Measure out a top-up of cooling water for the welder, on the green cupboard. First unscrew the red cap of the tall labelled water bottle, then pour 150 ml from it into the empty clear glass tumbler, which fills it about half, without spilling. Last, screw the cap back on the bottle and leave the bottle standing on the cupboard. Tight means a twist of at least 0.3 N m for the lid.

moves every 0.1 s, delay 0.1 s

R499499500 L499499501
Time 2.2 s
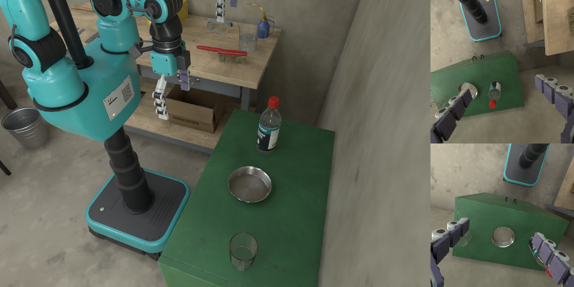C547 R468617397500600500535500594116e379511433 L504594481500600500535500594116e406510518

R499500501 L499500501
R499505501e502507499 L499505500e502507499
R499513501e501515499 L498513500e502515499
R499521500e502523499 L498521500e502522499
R499527500e503526499 L499527501e502525499
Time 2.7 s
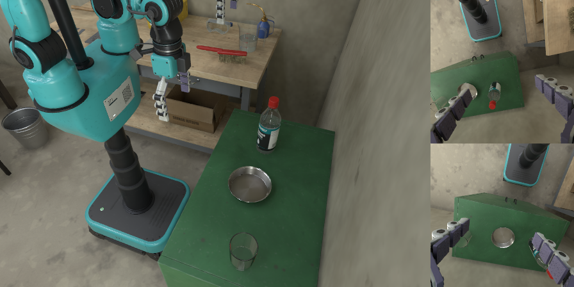C547 R468620397500600500535500594116e379515433 L504597481500600500535500594116e406514518

R499529500e504526498 L499529501e503526499
R499527501e503526499 L499527501e503526499
R499524501e502526499 L499525500e502526499
R498523501e501526500 L498523500e502526499
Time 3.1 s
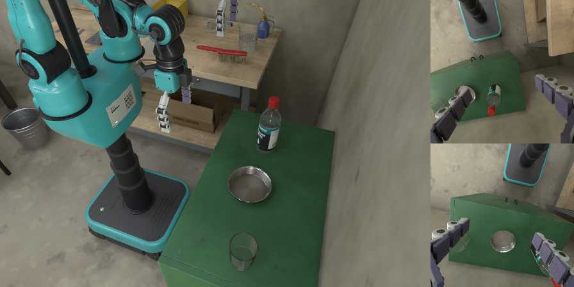C547 R468629397500600500535500594116e380522432 L504606481500600500535500594116e406521518

R498525501e502526499 L498524500e502526499
R498525500e502526499 L498524501e502526499
R499525500e502526499 L499525501e502526499
R499523500e502526499 L499524501e502526499
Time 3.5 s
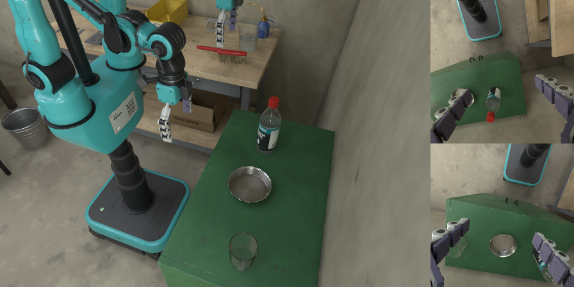C547 R468640397500600500535500594116e380533433 L504617481500600500535500594116e406533518

R499523501e501526499 L499524500e502526499
R499523501e501526500 L499523500e502526499
R499521501e500526500 L499520500e501526500
R499515500e499523501 L499515501e500523500
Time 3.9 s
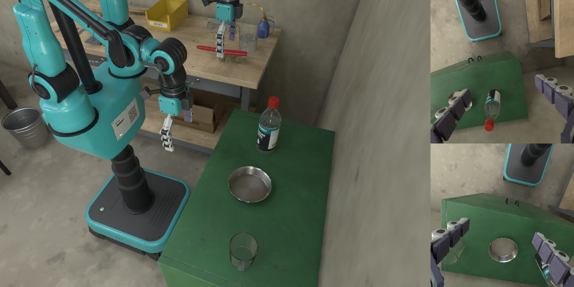C547 R468649397500600500535500594116e379542433 L504626481500600500535500594116e406542518

hold
hold
hold
hold
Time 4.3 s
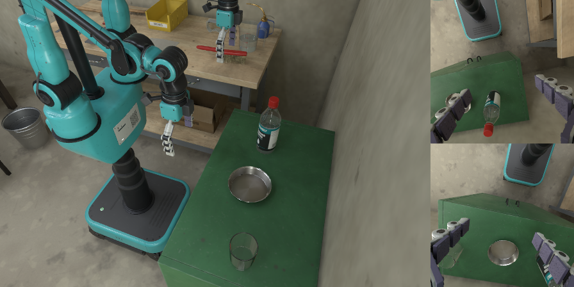C547 R468651397500600500535500594116e379546433 L504628482500600500535500594116e405545518

hold
hold
R506501505500498497500 L502499497500506500460
R515503510500495493500 L505500494500514500460
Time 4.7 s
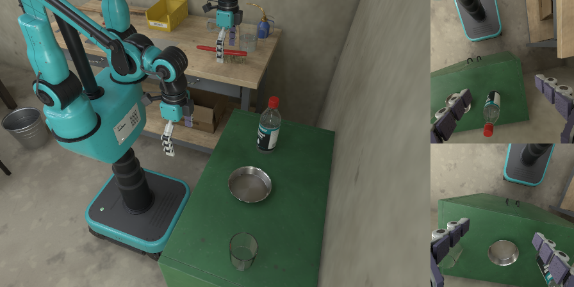C547 R468652397500600500535500594116e379546433 L504629482500600500535500594116e406545518

R526507516501492488500 L511501488500524500460
R535510520501490484500 L515502484500531500460
R540511524502488481500 L519502480500535500462
R542512525502488480500 L520502478500536500500
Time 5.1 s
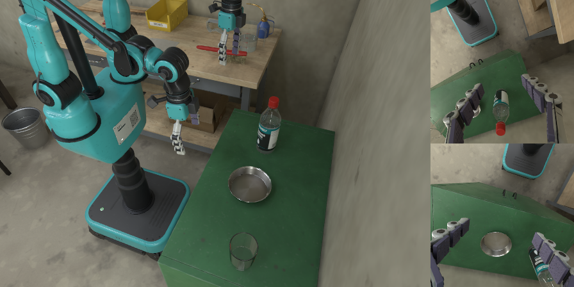C547 R476654401512599501527496596116e380546433 L507629478500600500557500582076e410546516

R542513525502487480500 L521502477499536499500
R541513525501487480500 L522502477499536499500
R541513525501487480500 L524502476499537499500
R540514525502488480500 L524502475500537500500
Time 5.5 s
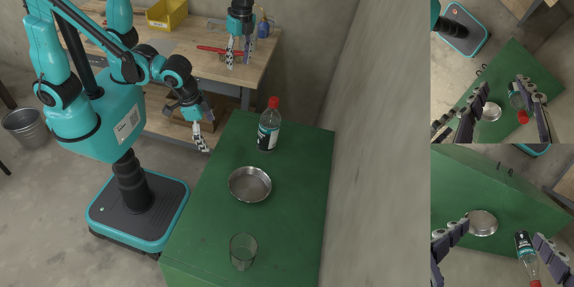C547 R491659410533594507510489599116e385547432 L515630470500600500587500550056e419548512

R539514524502488480500 L524503474500537500500
R538514523502488480500 L524503474500537500500
R536513522502487480500 L524504474500537499500
R535513522502487481500 L524504474499537499500
